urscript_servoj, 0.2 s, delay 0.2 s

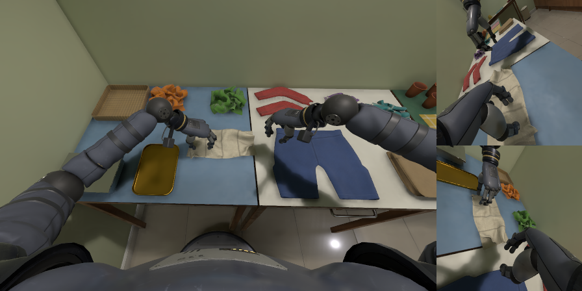R joints 53 64 -67 117 66 -51 8, 479 -201 113, 0 0 -100, 71 70 0, 30, tips 15 24 124, 24 69 126, 6 70 125, -10 40 66, -21 39 60. L joints 38 31 -50 97 70 -70 -37, 484 63 43, 0 0 -100, -15 99 0, 43, tips 15 -18 124, 24 -75 125, 6 -76 125, -10 -40 66, -21 -39 60. Torso joints 717. Base. Head 0 57. Camera 120 0 615, 54 0 -84, 0 -100 0
servoj([0.9334, 1.1108, -1.1745, 2.0484, 1.1595, -0.8921, 0.1421]) # right
rq_move(175) # right
set_thumb([0.015, 0.024, 0.124]) # right
set_index([0.024, 0.069, 0.126]) # right
set_middle([0.006, 0.070, 0.125]) # right
set_ring([-0.010, 0.040, 0.066]) # right
set_little([-0.021, 0.039, 0.060]) # right
servoj([0.6687, 0.5389, -0.8687, 1.6923, 1.2183, -1.2163, -0.6407]) # left
rq_move(142) # left
set_thumb([0.015, -0.018, 0.124]) # left
set_index([0.024, -0.075, 0.125]) # left
set_middle([0.006, -0.076, 0.125]) # left
set_ring([-0.010, -0.040, 0.066]) # left
set_little([-0.021, -0.039, 0.060]) # left
set_torso([0.717])
set_base([0.000, 0.000, 0.0000])
set_head([-0.0010, 0.9996])

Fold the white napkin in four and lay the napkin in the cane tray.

servoj([0.9333, 1.1108, -1.1745, 2.0476, 1.1607, -0.8914, 0.1410]) # right
rq_move(174) # right
set_index([0.023, 0.069, 0.125]) # right
set_little([-0.020, 0.039, 0.059]) # right
servoj([0.7516, 0.4048, -0.9105, 1.5417, 1.2273, -1.2422, -0.7221]) # left
rq_move(141) # left
set_index([0.024, -0.076, 0.125]) # left
set_ring([-0.010, -0.040, 0.067]) # left
set_little([-0.021, -0.039, 0.059]) # left
set_base([0.000, 0.000, -0.0001])
